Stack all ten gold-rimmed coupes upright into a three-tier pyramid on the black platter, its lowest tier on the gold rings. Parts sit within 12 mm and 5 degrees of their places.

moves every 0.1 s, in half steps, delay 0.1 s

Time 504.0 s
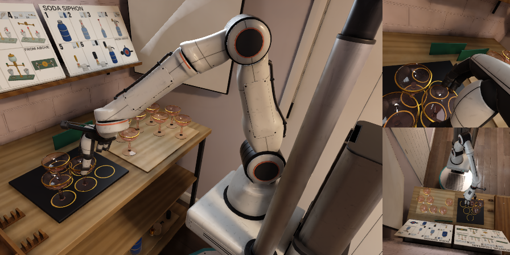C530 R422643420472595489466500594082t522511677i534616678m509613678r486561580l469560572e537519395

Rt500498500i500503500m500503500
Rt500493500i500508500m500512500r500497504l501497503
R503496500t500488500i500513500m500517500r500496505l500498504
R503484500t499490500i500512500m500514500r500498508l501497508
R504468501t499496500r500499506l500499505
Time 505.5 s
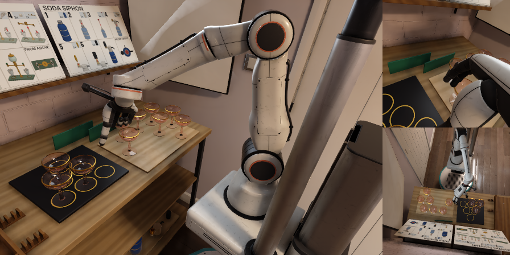C530 R437625452468595498497501600112t521499677i534633678m509633678r486557594l470555585e551515398

R546508592503528503500
R545518588503526503500
R541532574503522500500
R530540556503516500500
R519538533503510500500
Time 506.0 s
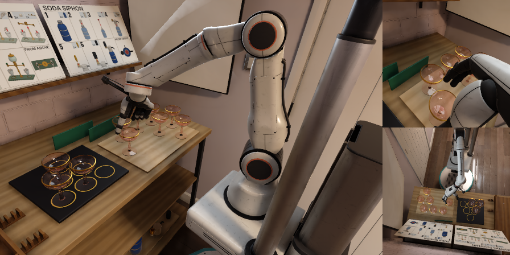C530 R448629473467594505518501598112t521499677i534633678m509633678r486557594l470555585e548516402

R509528514
R504514504
hold
hold
hold
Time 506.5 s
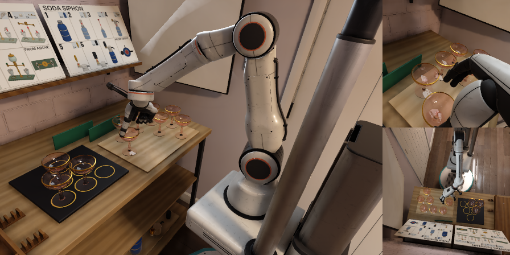C530 R450635478467594508522500598112t521499677i534633678m509633678r486557594l470555585e545517404

hold
hold
R500498500
hold
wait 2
R504512498t500504500i500496500m500495500
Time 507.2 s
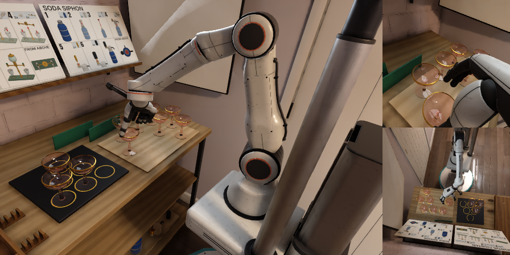C530 R450635478467594508522500597112t521499677i534633678m509633678r486557594l470555585e545517404

R505526497
R505536497t500504500i500495500m500495500
R503536497t500503500i500495500m500495500
R503528497t500503500i500495500m500495500
R503516500t500503500i500495500m500495500
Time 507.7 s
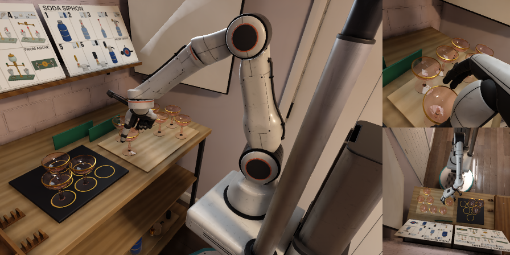C530 R450643477467594508522500598100t521505677i534626678m509626678r486557594l470555585e541519406

R503506500t500503500i500495500m500495500
Rt500504500i500495500m500495500
Ri500495500m500495500
Rt500504500i500495500m500495500
Rt500504500i500495500m500495500
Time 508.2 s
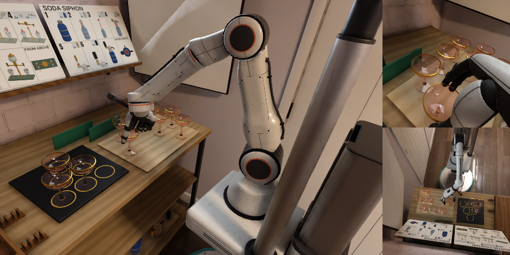C530 R450645477467594508522500597085t521510677i534617678m509617678r486557594l470555585e540519406

Rt500504500i499500500m500495500
Rt500504500i500501500m500494500
Rt500500499i500499500m500499500
Rt500505500i500496500m500498499r500500499l500500499
Rt500510500i500494500m500496499r500500496l500500496
Rt501513500i500494500m500494499l501501496
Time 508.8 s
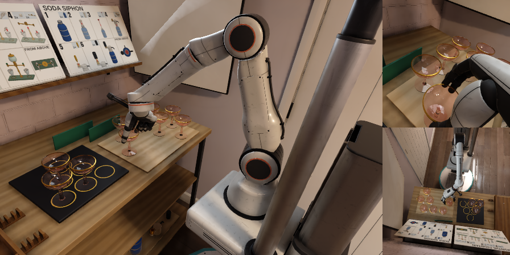C530 R450645477467594508522500597080t521513677i534615678m509613678r486557593l470555584e540519406

Rr500500496l501501496
Rt501514499i499492499m500492498r500500496l501501496
R503496500r500500496
R503484500r500501496l500501497
R499468499m500493499r500501496l500501497
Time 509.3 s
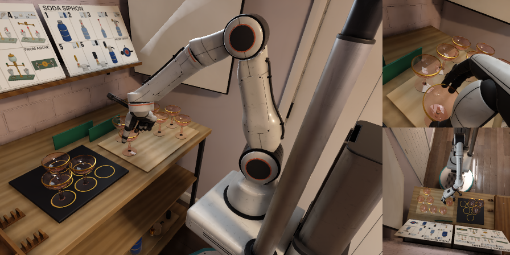C530 R450645477467594508522500598078t521514676i534614678m509612678r486557586l470557577e540519406

R488456489500492500500
R478452480500484500500r499501496l500501497
R470456476500474500500
R466470475500466500500
R465478474499462501500r500502499l500501499
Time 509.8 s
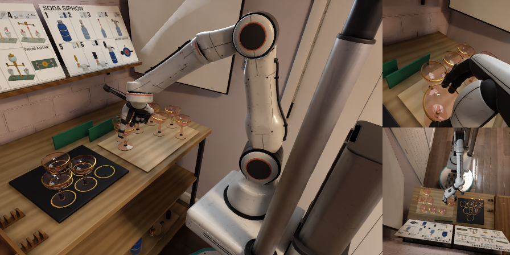C530 R444634473467594503507499600078t521514676i534614678m509612678r486558581l469558573e546517403

R466484475499464501500
R466486475499462501500
R466488475499462501500r499502499
R468492476499462501500
R469494478499464501500
